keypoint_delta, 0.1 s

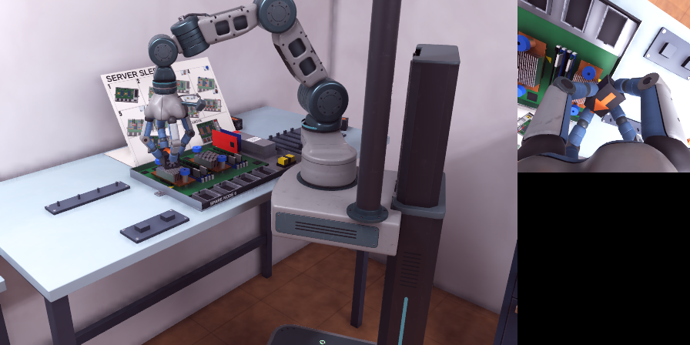R -236 463 1235, -1 100 1, -90 -1 -44, 34, tips 0 -25 157, 35 0 157, 0 27 157, -37 0 157. Base. Camera 584, 0 39 92, 100 0 0

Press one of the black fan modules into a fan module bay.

R551507475485501499519501501t500517492i474499489m500475487r526499489 B500500500
